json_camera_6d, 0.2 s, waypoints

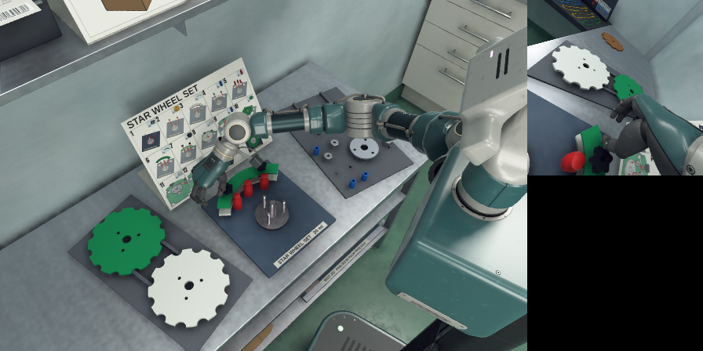R -146 58 1132, -5 62 78, -77 48 -42, 35, tips 21 25 124, 24 75 125, 6 75 125, -10 41 66, -21 39 59. Base. Camera 1812, 1 -59 -80
{"arm": {"position": [-0.146, 0.058, 1.132], "rotation": [0.635, 0.625, -0.454, -0.771, 0.477, -0.422], "gripper": 0.035, "thumb": [0.021, 0.025, 0.124], "index": [0.024, 0.075, 0.125], "middle": [0.006, 0.075, 0.125], "ring": [-0.010, 0.041, 0.066], "little": [-0.021, 0.039, 0.059]}, "base": [0.000, 0.000, 0.000]}

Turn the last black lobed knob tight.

{"arm": {"position": [-0.145, 0.042, 1.144], "rotation": [0.636, 0.627, -0.450, -0.770, 0.478, -0.423], "gripper": 0.037, "thumb": [0.012, 0.022, 0.124], "index": [0.024, 0.075, 0.125], "middle": [0.006, 0.075, 0.125], "ring": [-0.010, 0.041, 0.065], "little": [-0.021, 0.039, 0.060]}, "base": [0.000, 0.000, 0.000]}
